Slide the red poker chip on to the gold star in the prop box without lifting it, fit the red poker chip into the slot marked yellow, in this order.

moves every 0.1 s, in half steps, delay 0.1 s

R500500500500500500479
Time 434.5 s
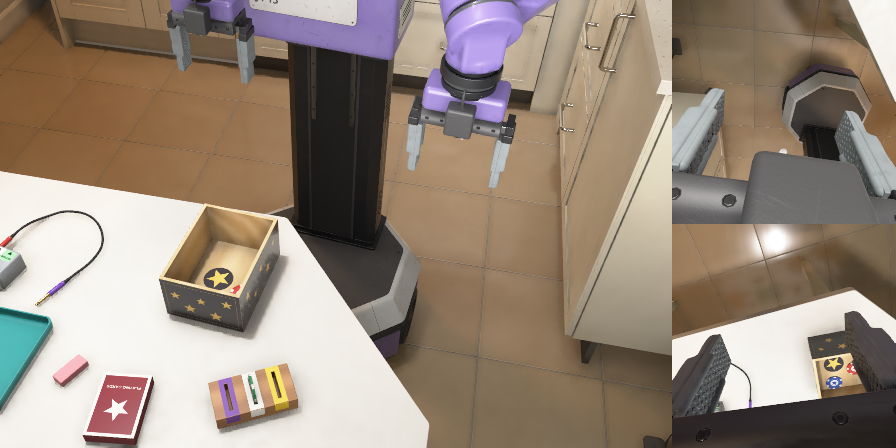C545 R459651484500600500595500469094e393579533 L542647422500600500405500531094e600590483

R502510483500506500500
R503524456500514500471
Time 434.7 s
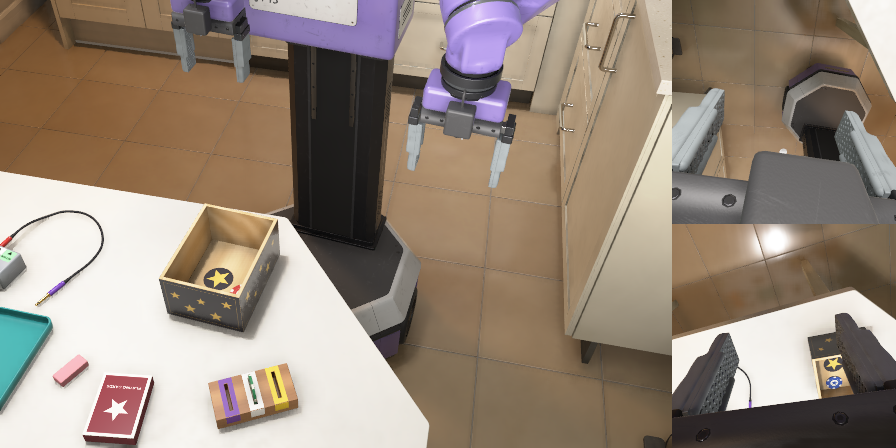C545 R459651484500600500595500469073e393579533 L542647422500600500405500531094e600590483

R505542423500526500500
R508556397500534500479
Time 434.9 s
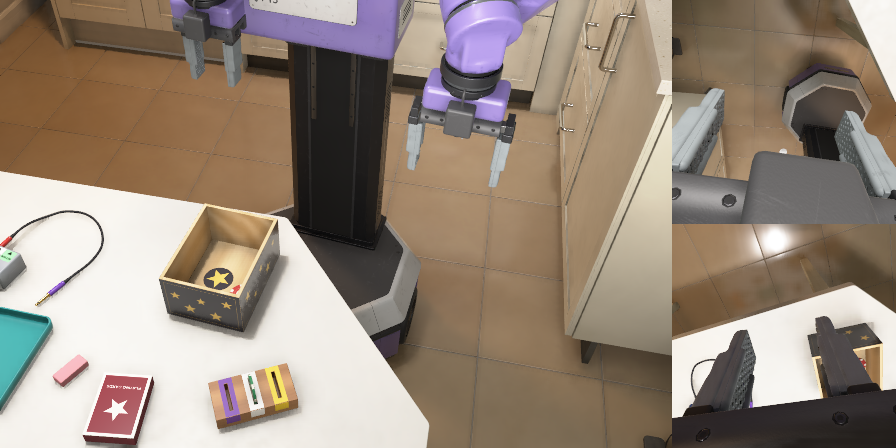C545 R459654478500600500593500463051e395580528 L542647422500600500405500531094e600590483

R509564382500542500500
R510566376498548499480 L500500500
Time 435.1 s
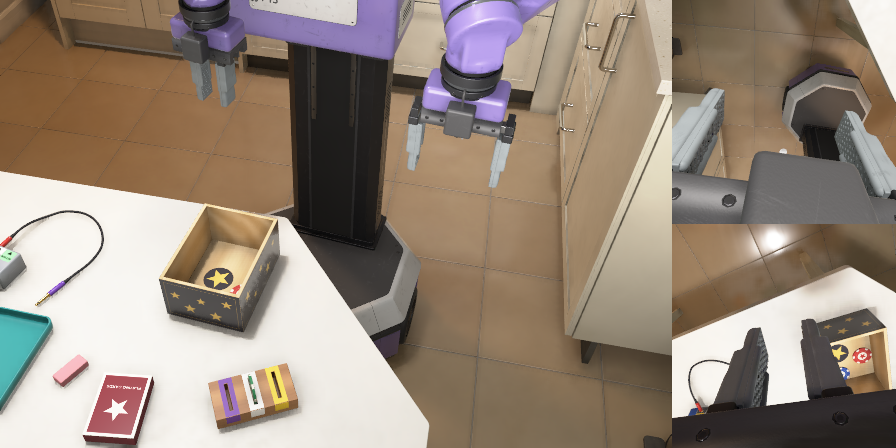C545 R460659469500600501588500453030e399582522 L542647422500600500405500531094e600590483

R509566378498550499500
R508566379497550501491
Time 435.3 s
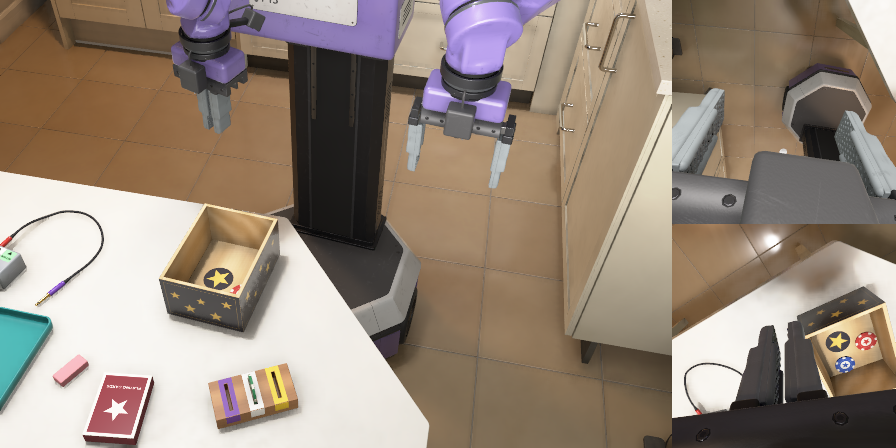C545 R461664459500600501581501441010e403586515 L542647422500600500405500531094e600590483

R508566379497550501500
R508566379497550501500
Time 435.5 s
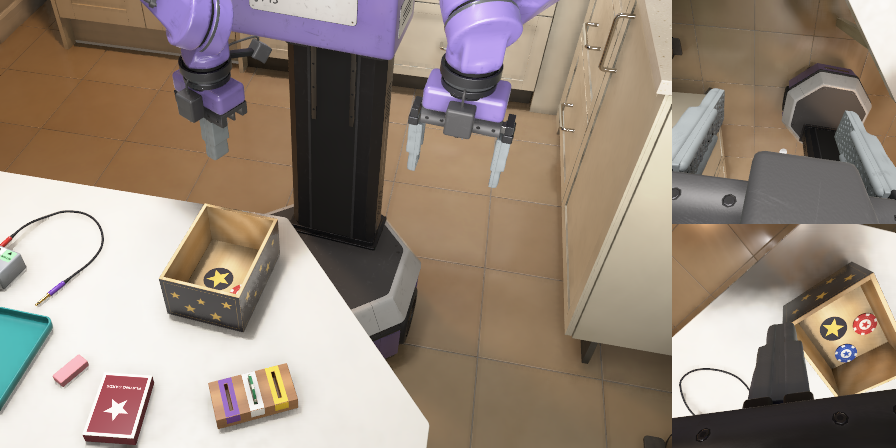C545 R461668452500600501574501433000e406588512 L542647422500600500405500531094e600590483

R509568378498550499500
R508572379498550499500
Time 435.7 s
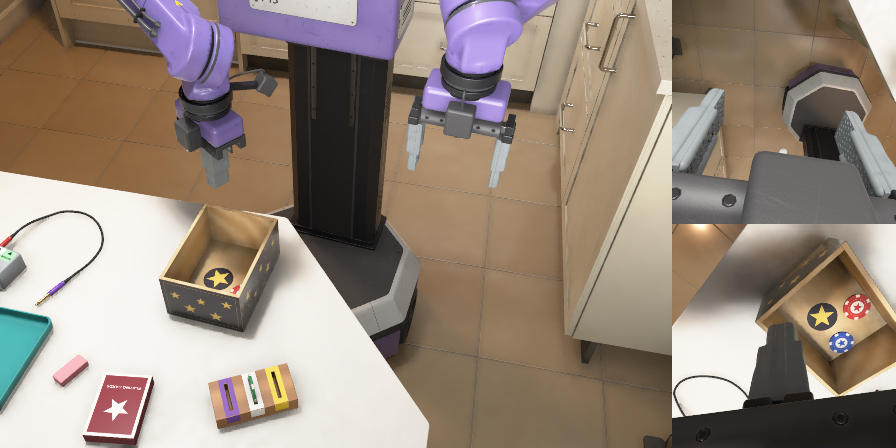C545 R462675439500600501561501421000e414596503 L542647422500600500405500531094e600590483

R509584387497548501500
R509600400497546501500
